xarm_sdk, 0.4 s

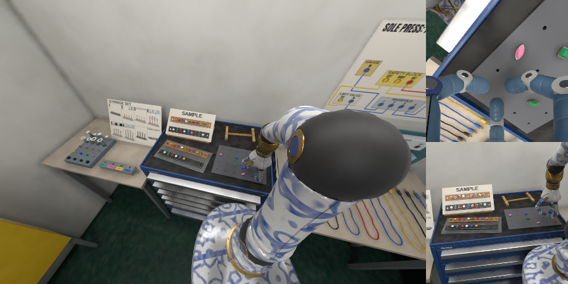R 323 -111 1021, 1 1 -100, 99 -16 0, 21, tips 0 -19 133, 16 9 132, -16 9 132. Base. Camera 18 137 1605, 66 -11 -74, -17 -99 0
arm.set_servo_cartesian([322.6, -110.9, 1020.7, 179.7, -0.8, 80.7])
arm.set_gripper_position(128)
arm.move_thumb(0.0, -18.8, 132.6)
arm.move_index(16.0, 9.5, 132.4)
arm.move_middle(-16.2, 9.1, 132.4)
base.move(0.0, 0.0, 0.0)

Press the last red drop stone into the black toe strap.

arm.set_servo_cartesian([305.1, -149.6, 1004.5, 179.7, 0.1, 73.6])
arm.move_thumb(0.0, -18.6, 132.7)
arm.move_index(15.8, 9.4, 132.1)
arm.move_middle(-16.0, 9.5, 132.1)
base.move(0.1, -0.2, 0.0)
